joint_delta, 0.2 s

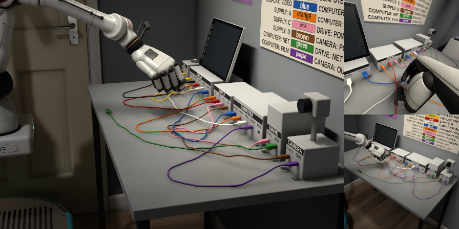R joints 26 11 101 -14 28 38, 690 -271 875, 36 21 -91, 53 -85 1, 9, tips 25 45 155, 25 89 157, 9 62 105, -14 57 94, -30 56 85. Torso joints 290. Base. Camera 278 -1885 1327, 23 92 -31, 97 -25 -1

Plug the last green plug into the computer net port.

R539474532684505252501t500500500i500500500m500500499r500500500l500500500 B500500500
